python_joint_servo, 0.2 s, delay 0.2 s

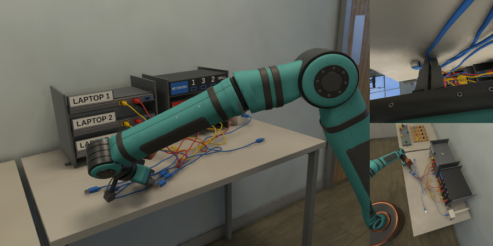R joints -62 23 92 -43 93 126, 528 560 16, 44 -63 -64, 82 58 0, 2. Camera -329 789 471, 88 -37 -30, -40 -92 -5
arm.servo_j([-1.086, 0.396, 1.605, -0.753, 1.619, 2.199])
arm.gripper.move(0.002)

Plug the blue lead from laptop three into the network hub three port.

arm.servo_j([-1.093, 0.399, 1.581, -0.751, 1.638, 2.189])
arm.gripper.move(0.000)
